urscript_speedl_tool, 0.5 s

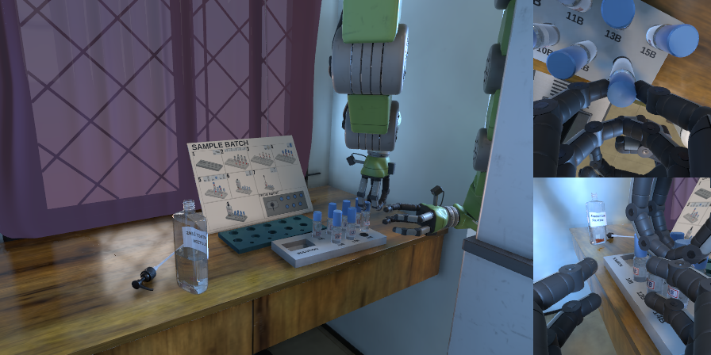R 352 357 932, -99 0 -15, -15 0 99, 41, tips 19 -29 146, 18 29 147, -18 29 146, -18 -28 146. L 308 337 985, -2 100 1, 63 1 78, 16, tips 18 15 145, 18 -17 146, -18 -4 140, -18 5 141. Base. Camera 1206, 0 25 97, 100 -1 0

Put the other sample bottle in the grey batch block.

speedl(in_tool([0.000, 0.000, 0.000, 0.00, 0.00, 0.00]), a=5) # right
rq_move(172) # right
set_thumb([0.000, 0.000, 0.000]) # right
set_index([0.000, 0.000, 0.000]) # right
set_middle([0.000, 0.000, 0.000]) # right
set_ring([0.000, 0.000, 0.000]) # right
speedl(in_tool([-0.002, 0.001, 0.051, 0.01, -0.02, 0.00]), a=5) # left
rq_move(253) # left
set_thumb([0.000, 0.000, 0.000]) # left
set_index([0.000, 0.000, 0.000]) # left
set_middle([0.000, 0.000, 0.000]) # left
set_ring([0.000, 0.000, 0.000]) # left
set_base([0.000, 0.000, 0.000])
